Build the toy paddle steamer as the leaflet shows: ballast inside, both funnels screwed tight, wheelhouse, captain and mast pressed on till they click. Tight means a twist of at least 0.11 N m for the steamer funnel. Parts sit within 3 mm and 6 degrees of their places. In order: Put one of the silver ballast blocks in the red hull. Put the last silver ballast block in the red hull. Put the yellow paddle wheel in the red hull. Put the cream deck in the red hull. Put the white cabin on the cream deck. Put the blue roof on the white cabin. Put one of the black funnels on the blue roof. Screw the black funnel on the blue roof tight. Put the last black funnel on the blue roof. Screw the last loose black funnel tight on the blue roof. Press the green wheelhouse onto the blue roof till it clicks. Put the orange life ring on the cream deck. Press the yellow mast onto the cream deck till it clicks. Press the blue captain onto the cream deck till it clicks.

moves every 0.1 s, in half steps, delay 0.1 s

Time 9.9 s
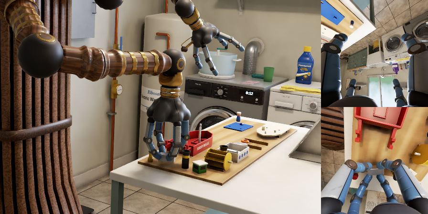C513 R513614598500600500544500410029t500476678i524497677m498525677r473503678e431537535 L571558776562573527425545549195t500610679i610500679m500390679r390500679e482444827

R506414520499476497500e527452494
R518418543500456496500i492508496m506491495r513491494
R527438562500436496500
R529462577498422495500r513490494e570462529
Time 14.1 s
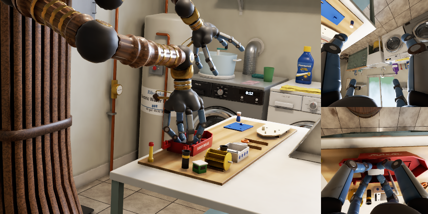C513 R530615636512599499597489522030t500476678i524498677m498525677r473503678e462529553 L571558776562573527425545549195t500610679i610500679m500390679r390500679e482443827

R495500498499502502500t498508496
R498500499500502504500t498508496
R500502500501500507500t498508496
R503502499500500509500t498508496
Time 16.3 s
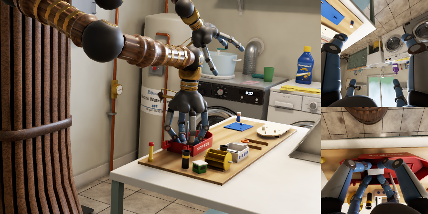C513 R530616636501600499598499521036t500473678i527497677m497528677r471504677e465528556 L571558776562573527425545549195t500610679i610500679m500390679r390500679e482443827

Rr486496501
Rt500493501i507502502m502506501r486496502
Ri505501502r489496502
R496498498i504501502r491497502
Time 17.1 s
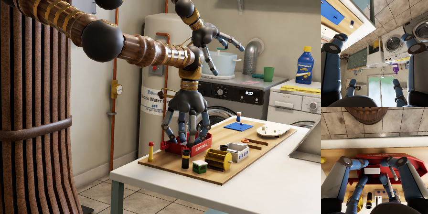C513 R530615635501600499598499521056t500462679i538500679m499537679r456499679e465528556 L571558776562573527425545549195t500610679i610500679m500390679r390500679e482443827

R497494501r498499502
R497484501m501500501r500499501
R498470499m502500501r501500500
R496458498i499500500r505501499
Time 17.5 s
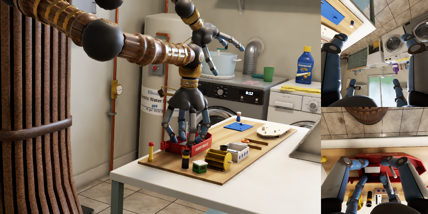C513 R530613636501600499598499521057t500462679i540500680m499538679r454498680e465528556 L571558776562573527425545549195t500610679i610500679m500390679r390500679e482443827

R496448500m501500500r507501499e503474493
R497442501i498500499r507501499e505468494
R498442499m500500499e506470496
R498448499e505476498
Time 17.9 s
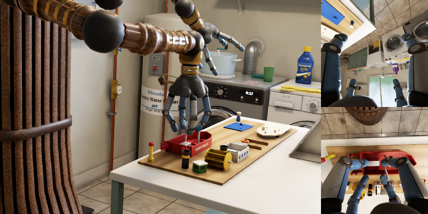C513 R530602636501600499598499521056t500462679i538500679m501538679r461499679e465522554 L571558776562573527425545549195t500610679i610500679m500390679r390500679e482443827

R498460499e503480497
R498476499e503488499
Re502498501
hold
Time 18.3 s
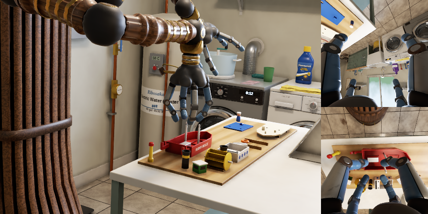C513 R530595636501600500598499521056t500462679i538500679m500538679r462500679e466518553 L571558776562573527425545549195t500610679i610500679m500390679r390500679e482443827

R498498499
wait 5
R497498501
R499498502
hold
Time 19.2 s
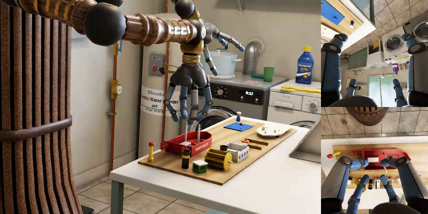C513 R530594636501600499598499521056t500462679i538500679m500538679r462500679e466518553 L571558776562573527425545549195t500610679i610500679m500390679r390500679e482443827

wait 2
Li501500500r499500500
Li509500496r491500496
Li521500490r479500490
Li529500483r471500483
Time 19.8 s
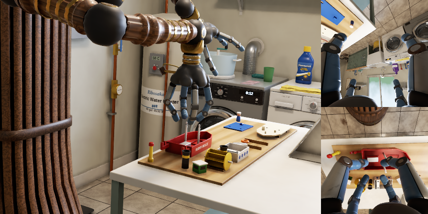C513 R530594636501600499598499521056t500462679i538500679m500538679r462500679e466518554 L571558776562573527425545549195t500610679i614500677m500390679r386500677e482443827

Li522500487r478500487
Li515500489r485500490
Li509500493r491500493
Li506500495
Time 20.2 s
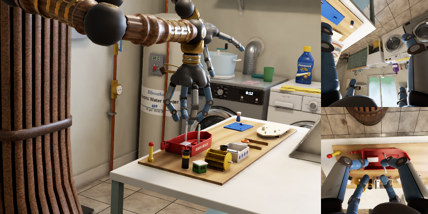C513 R530594636501600499598499521056t500462679i538500679m500538679r462500679e466518554 L571558776562573527425545549195t500610679i640500663m500390679r360500662e482443827

Lr497500497
R495492498 L497500492t500496500m500505500
R493476492 L498508475498498504500t500490500m500510500e529536509
R484464482499504497500 L500514456496496505500t500488500m500512500e549556509
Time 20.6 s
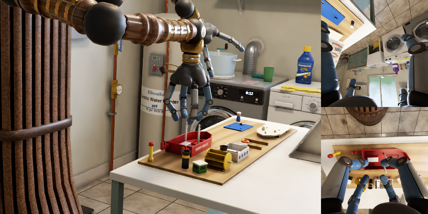C513 R530593636501600499598499521056t500462679i538500679m500538679r462500679e466517553 L571558774562574527425545549194t500607679i645500658m500393679r354500658e482444827

R467464461493508497500 L502520437495494506500t500490500m500511500e576550492
R449466438489512495500 L504526418493492510500t500493500m500511500e600540473
R438468419487514494500e445466447 L504532403492492512500t500495500m500511500e616542456
R429470409486516496500e437464445 L504534394492490514500t500495500m500511500e621546445
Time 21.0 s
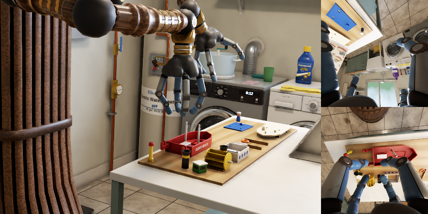C513 R524586628503600494599497516056t500462679i538500679m500538679r462500679e460512546 L572563762557578526421543544169t500595679i645500658m500406679r354500657e497454825

R426472407485516495500e430468446 L504534390491490516500t500494500m500511500e618550437
R425474409484516493500e426470449 L505534391489490515500t500493500m500511500e608552430
R425476409484518493500e421468451 L505536392490490513500t500492500m500511500e601552423
R425478409484518493500e416468453 L505536392492490514500t500492500m500512500e594556422
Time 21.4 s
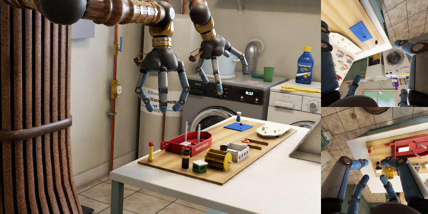C513 R509580607508598483600493504056t500462679i538500679m500538679r462500679e444505533 L574572738546585524414536534148t500588679i646500658m500420679r354500657e522464812

R424478406484516493500e410470457 L505534391492490514500t500492500m500512500e587554414
R425478405484516493500e404470461 L506534389492490514500t500492500m500512500e578554415
R424478406486518492500e399472466 L506534389492490514500t500492500m500512500e569556415
R426478407484518491500e395472470 L505534391491490516500t500492500m500512500e561556409
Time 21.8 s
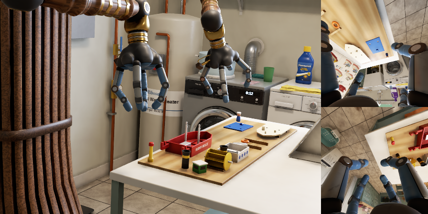C513 R491575583512594469598484491056t500462679i538500679m500538679r462500679e422498523 L575581711533592522407528524121t500576679i646500658m500435679r354500657e541476794

R426480407485516489500e389474479 L505536392492490514500t500491500m500512500e553556406
R425480409485516489500e380474483 L505538392492488514500t500489500m500513500e547556405
R425480409485516489500e373476489 L505538392493488515500t500488500m500513500
R430480412485514489500e381480501 L506538393493490515500t500488500m500513500
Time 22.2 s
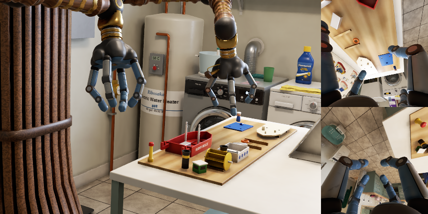C513 R476571565515590459595476482056t500462679i538500679m500538679r462500679e396492518 L576589689521596520403519515099t500566679i646500658m500448679r354500657e553488774

R456488443492510494500e428488505 L506538393492490512500t500487500m500506500
R485496480496504498500e481496503 L505534412493492510500t500487500m500506500
L504518456496496505500t500487500
L503506493t500491500m500502500
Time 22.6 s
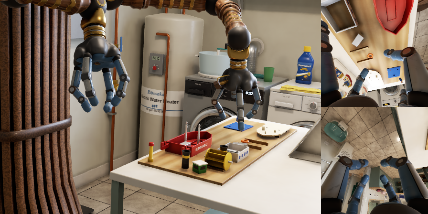C513 R467568551517586452592469477056t500462679i538500679m500538679r462500679e378489518 L577597666510598518401509506072t500550679i646500658m500459679r354500657e559499754

Lt500493497i498500502m500512496r502500502
R498496505 Lt500498500i501500500m500501500r499500500
Lt500496499m500505498r500500501
Lt500489497i497500503m500512495r505500504
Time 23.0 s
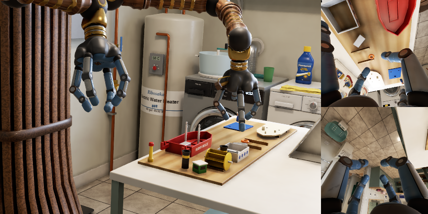C513 R467568552517586452592469477056t500462679i538500679m500538679r462500679e378489518 L577598665510598517401509506055t500540678i646500658m500466678r354500657e560499753

R501500503 L499498502t500498500i499500500m500497501r501500500
Li501500499r498500498
hold
Lt500502501
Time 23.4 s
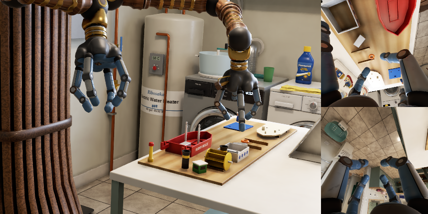C513 R467568552517586452593470477056t500462679i538500679m500538679r462500679e379489518 L577598665510598517401509506053t500537678i645500658m500465678r355500658e559499753

hold
Lm500499500
L500506491499498502500
L502516477498496505500
L503526460497496507500
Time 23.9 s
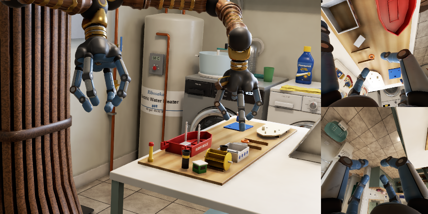C513 R467568552517586452593469477056t500462679i538500679m500538679r462500679e379489518 L577598664509598516400508505056t500538679i646500657m500462679r354500657e560500752

L504530447497494507500
L503532444497494507500
L504532451498494505500
L501530468498496504500e499524458
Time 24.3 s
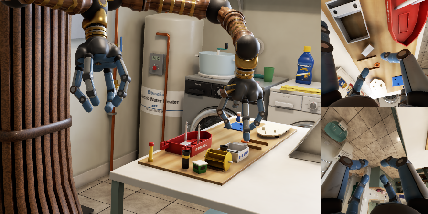C513 R467568552517586452593470477056t500462679i538500679m500538679r462500679e379489518 L578605653502599515400502501057t500538679i646500657m500462679r354500657e560508742

L499526482497498503500e499516473
L499516493e499512488
hold
hold
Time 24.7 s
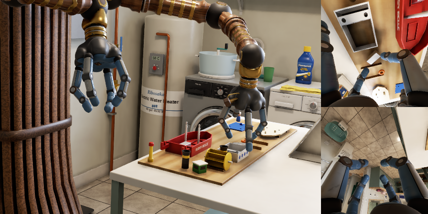C513 R467568552517586452593470477056t500462679i538500679m500538679r462500679e379489518 L579611648499599514400499499057t500538679i646500657m500462679r354500657e560511737

hold
hold
L500510500501500498500
L500522500
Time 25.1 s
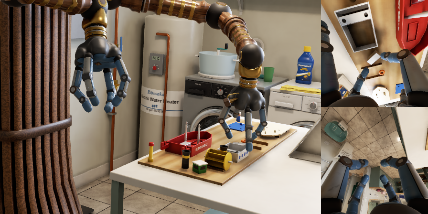C513 R467568552517586452593470477056t500462679i538500679m500538679r462500679e379489518 L579611648499599514400499499057t500538679i646500657m500462679r354500657e560511737

L499526502
L500524504
L499520502
L499512502
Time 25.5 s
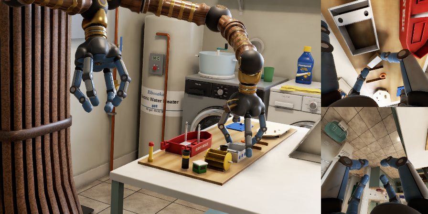C513 R467568552517586452593470477056t500462679i538500679m500538679r462500679e379489518 L579616648500599514400500499057t500538679i646500657m500462679r354500657e560515736

L499506502
hold
hold
hold
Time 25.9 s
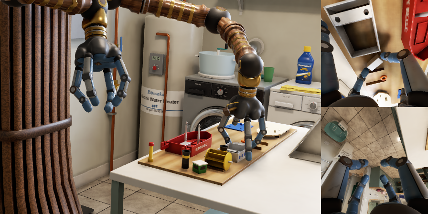C513 R467568552517586452593470477056t500462679i538500679m500538679r462500679e379489518 L579619648500599514400500499057t500538679i646500657m500462679r354500657e560516735

Lt500495500m500505500
hold
Lt500495500m500505500
Lt500495500m500505500
Lt500499500m500501500
Lt500494497i497500502m500509496r503500503
